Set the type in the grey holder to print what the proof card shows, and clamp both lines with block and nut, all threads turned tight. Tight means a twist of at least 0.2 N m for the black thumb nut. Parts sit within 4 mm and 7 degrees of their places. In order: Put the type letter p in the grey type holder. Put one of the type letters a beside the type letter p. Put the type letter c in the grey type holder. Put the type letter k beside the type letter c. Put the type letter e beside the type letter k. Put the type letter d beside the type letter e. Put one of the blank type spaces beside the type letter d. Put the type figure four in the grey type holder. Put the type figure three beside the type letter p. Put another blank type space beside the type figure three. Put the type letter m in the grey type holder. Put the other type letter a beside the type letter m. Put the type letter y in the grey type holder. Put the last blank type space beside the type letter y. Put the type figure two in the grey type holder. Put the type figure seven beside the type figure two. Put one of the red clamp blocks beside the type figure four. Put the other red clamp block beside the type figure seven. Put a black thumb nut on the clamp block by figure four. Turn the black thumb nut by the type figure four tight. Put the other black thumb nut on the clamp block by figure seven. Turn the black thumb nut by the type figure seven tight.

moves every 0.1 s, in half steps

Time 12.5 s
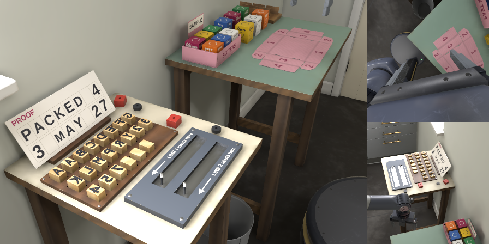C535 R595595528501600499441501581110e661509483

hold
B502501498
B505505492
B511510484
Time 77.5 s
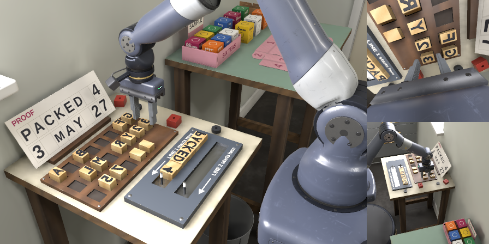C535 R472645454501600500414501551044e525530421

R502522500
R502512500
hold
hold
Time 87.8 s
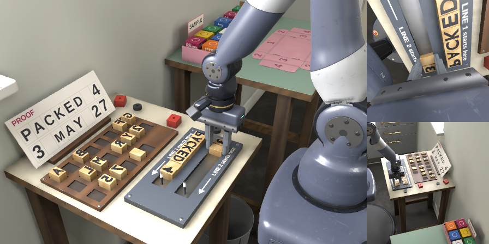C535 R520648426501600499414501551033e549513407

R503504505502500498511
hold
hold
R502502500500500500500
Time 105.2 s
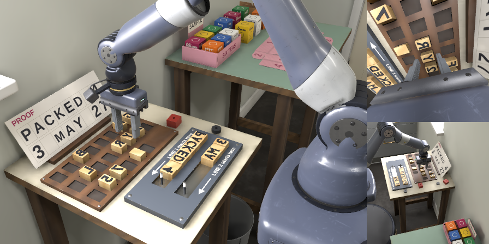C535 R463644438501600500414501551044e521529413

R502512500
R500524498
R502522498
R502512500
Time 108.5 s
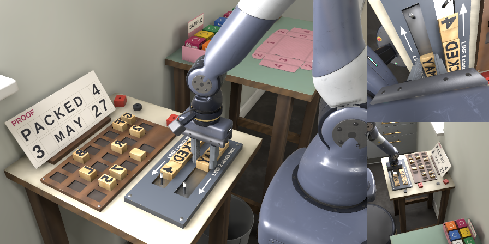C535 R511647412501600500414501551033e546513400

R506502499
R506506501
R503510505
hold
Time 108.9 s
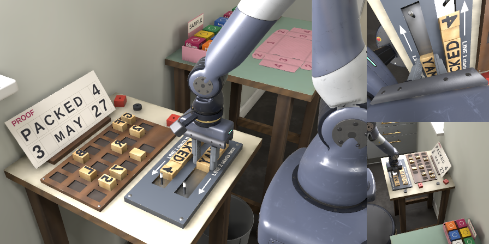C535 R511648412500600500414500551033e546513400

R502506502
hold
hold
R502506502500498500511
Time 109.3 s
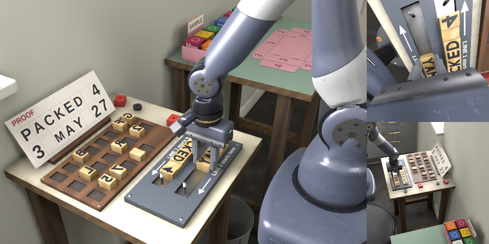C535 R511648412500600500414500551033e545513400

hold
hold
R502500500
R502486500
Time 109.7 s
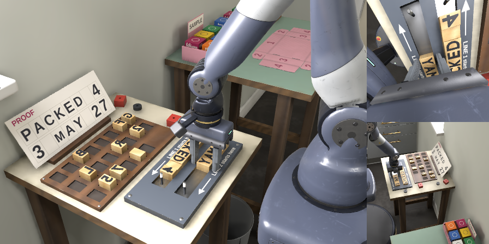C535 R512649412501600500414501551044e545513401

R502464500
R485458505
R459472512
R430486520
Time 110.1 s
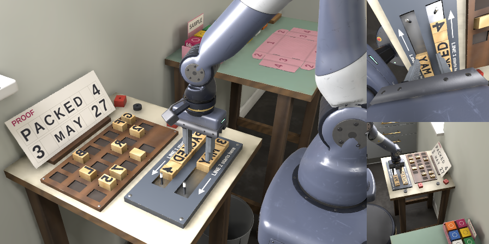C535 R505642414500600500414500550044e549511399

R409494524
R398498527
R398498527
R407500525
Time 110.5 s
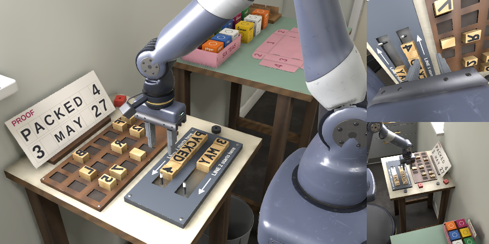C535 R483641420501600500414501550044e537517402

R420506522
R439510518
R461510510
R480508506
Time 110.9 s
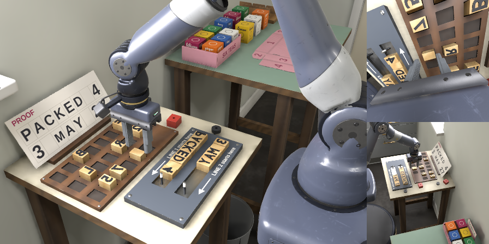C535 R471644423501600500414501550044e527523405

R493504503
hold
hold
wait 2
R502512498500502500500
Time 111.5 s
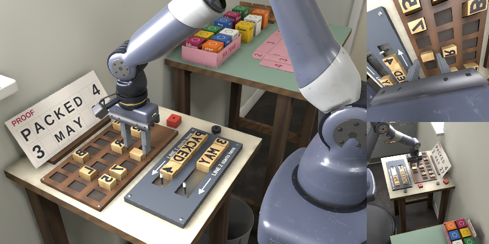C535 R470644423501600500414500550044e526524405

R502524498
R502522498
R500512500
hold
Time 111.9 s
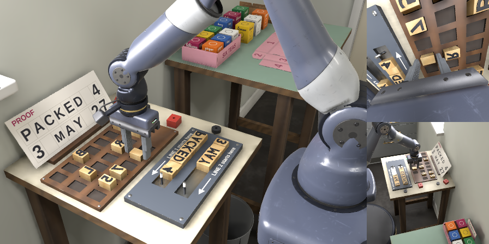C535 R470648423501600500414501551044e523526406

R502500500
R502500500500500500481
hold
hold
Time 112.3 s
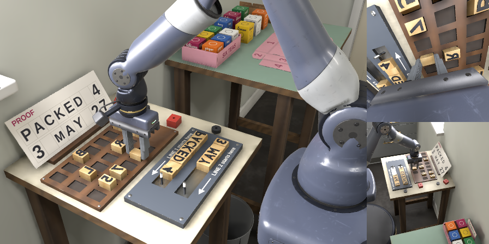C535 R470649423501600500414501551034e523526406

hold
hold
hold
R502474500
R506452499
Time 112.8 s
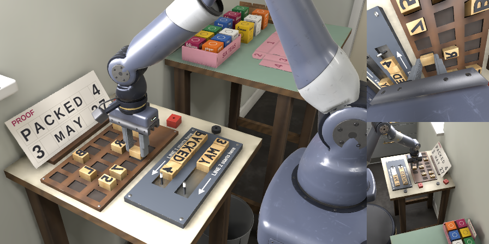C535 R470645423501600500414500551033e524525406

R527458489
R552474478
R574486469
R588494463
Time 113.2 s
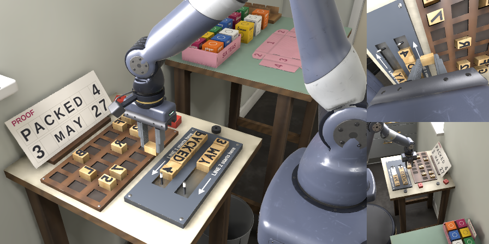C535 R483640418500600500414500551033e534518402

R594498461
R592500460
R581504464
R572506468
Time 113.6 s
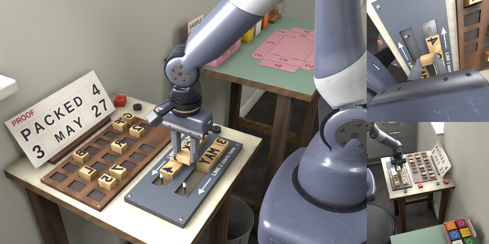C535 R500640410500600500414500551033e547512397

R554508477
R534510485
R516518493
R506526499
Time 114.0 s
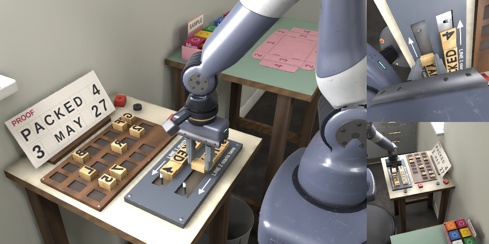C535 R508644406501600500414500551033e549511396

R502524502
R499514504
R499508504
R499504504
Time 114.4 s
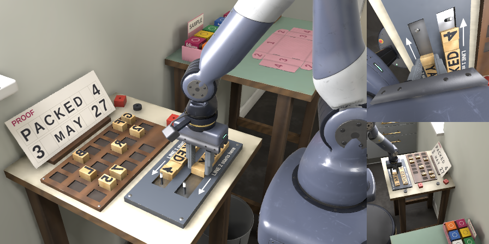C535 R508647407501600500414501551033e545513397

R503502503
R506502501
R504506501
R503510503
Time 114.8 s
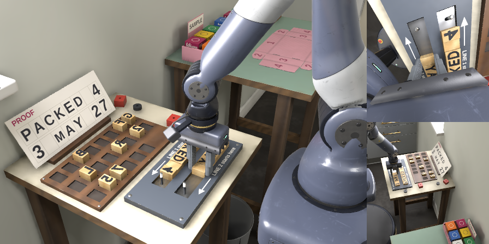C535 R508648407501600500414500551033e544513398

hold
hold
R502502502500500500511
hold
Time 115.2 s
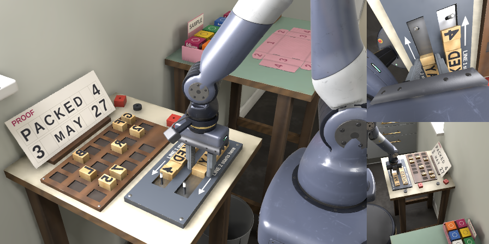C535 R509648407501600500414500551039e544513398

hold
hold
R502496500
R502476500
R497458503
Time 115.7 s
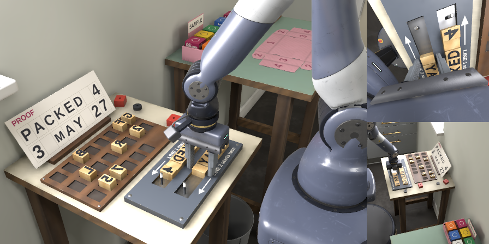C535 R509647408501600500414500551044e546513397

R482464519
R466480536
R450492551
R438496560
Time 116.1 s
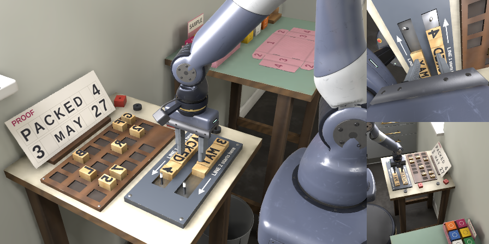C535 R503641413501600500414501551044e546513399

R435498564
R435498566
R435498564
R435498564
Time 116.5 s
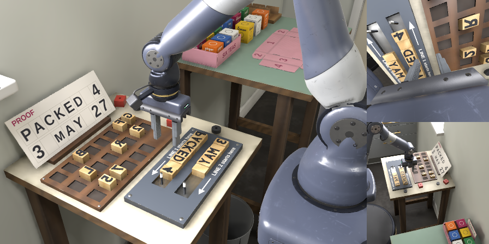C535 R487641429501600500414501551044e537518407

R435500564
R438500562
R444504553
R456508546
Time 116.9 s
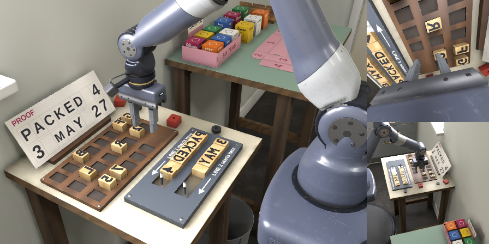C535 R473642442501600500414501551044e528525414

R471510531
R482508517
R492504509
hold
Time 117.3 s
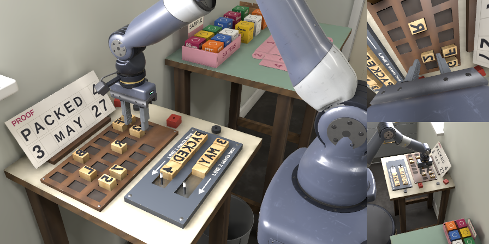C535 R468644447501600500414501551044e524529417

hold
hold
hold
R502514500
R502528500
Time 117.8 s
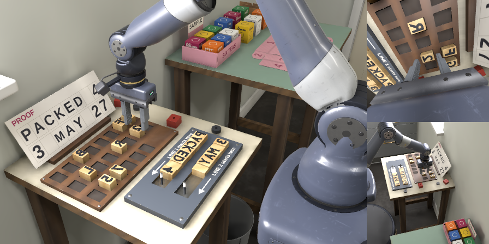C535 R468645447500600500414500551044e523529417

R502524498
R500512500
R500504500
hold
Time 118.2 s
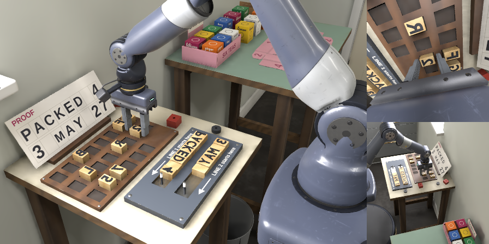C535 R467649447501600500414501551044e521531418

R502498498500500500481
hold
hold
hold
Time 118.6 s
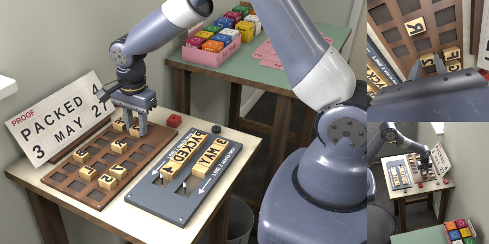C535 R467649446501600500414501551033e521531418

hold
hold
R502474500
R505452497
R518456481
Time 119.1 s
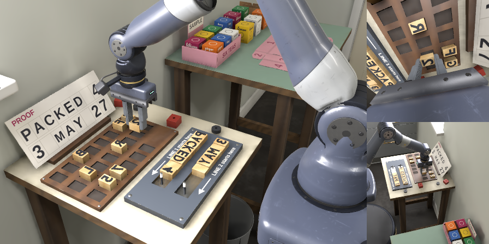C535 R468642446501600500414500551033e524529417

R535476462
R549488445
R557494432
R560496429
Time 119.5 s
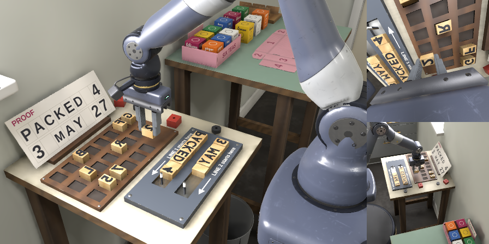C535 R477640435500600500414500551033e532521410

R561498427
R560500429
R560500429
R560500429
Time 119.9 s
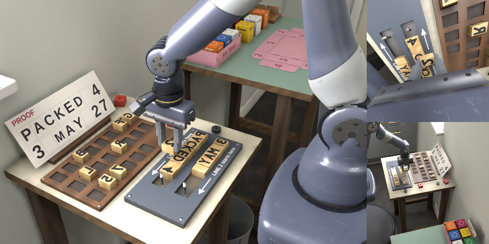C535 R491640419500600500414500551033e541515402

R560500431
R554502438
R546506446
R533508462
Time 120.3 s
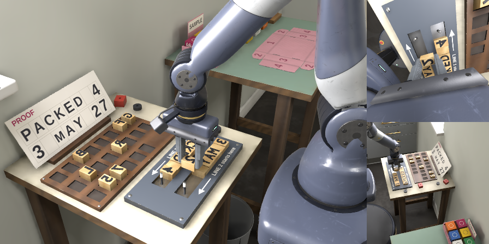C535 R503641404501600501414500551033e548512395

R521510476
R511518488
R505526497
R502524502
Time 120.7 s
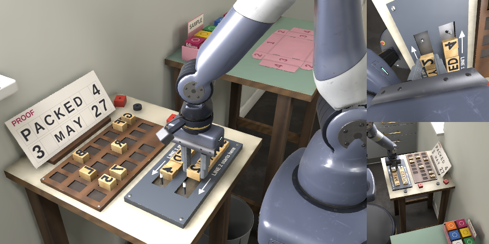C535 R505645402501600500414501551033e546512395

R501516504
R501508504
hold
R504500501
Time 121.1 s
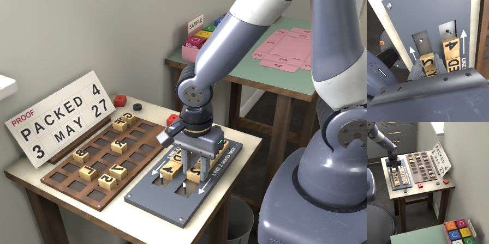C535 R505647403501600500414501551033e543513395

R506502501
R503506503
R503510503
R503508503
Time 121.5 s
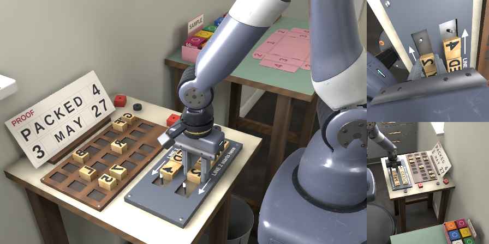C535 R506648403501600500414500551033e542514396

hold
R502504502500500500490
hold
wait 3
R502504502500500500511
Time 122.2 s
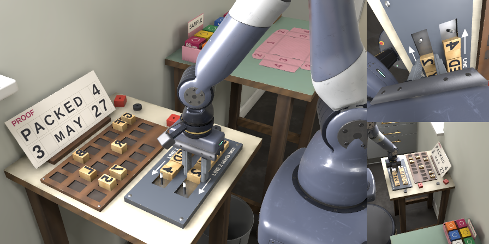C535 R506648403500600500414500551033e542514396

hold
hold
hold
R502482500
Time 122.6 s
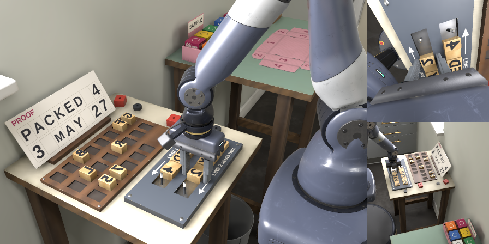C535 R506649403501600500414501551044e542514396

R502452500
R487446501
R464466505
R439484507
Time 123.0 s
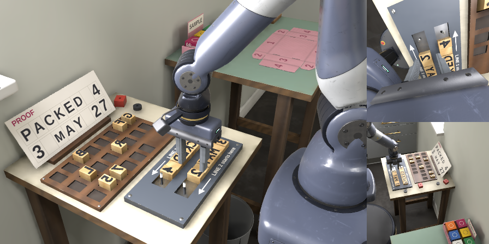C535 R504640403500600500414500551044e549511395

R421494508
R410498508
R410500508
R410500509
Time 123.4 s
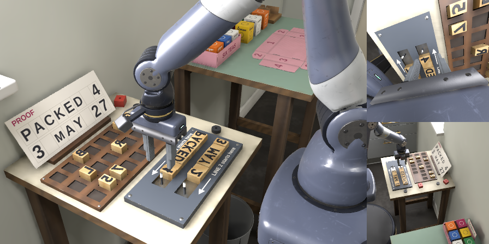C535 R486639405501600500414501551044e537516396

R410500508
R419504507
R431514506
R450520506
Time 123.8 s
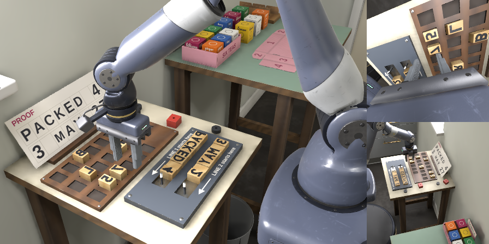C535 R467640406501600500414501551044e525523397

R471518504
R487510501
R496504501
hold
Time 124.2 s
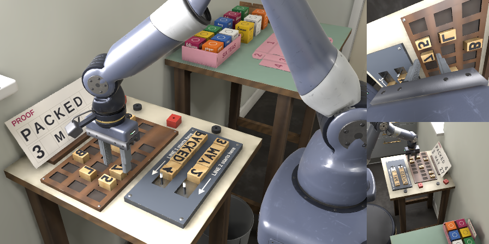C535 R461644407501600500414501551044e521526398

R502498500
hold
hold
hold
R502512500
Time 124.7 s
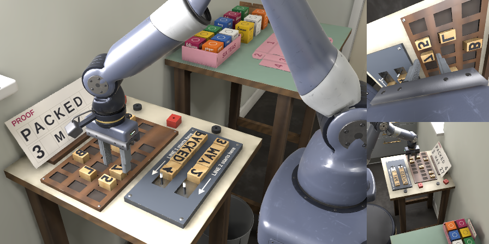C535 R461644407500600500414500551044e521526398

R502524500
R502522500
R502512500
R502506500
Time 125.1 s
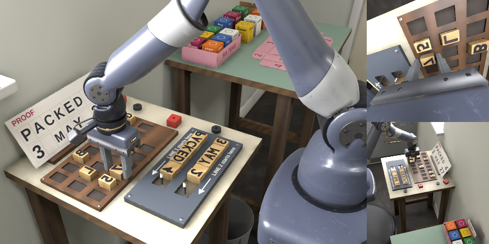C535 R461649407501600500414501551044e518528398

hold
hold
R502498500500500500481
hold
hold
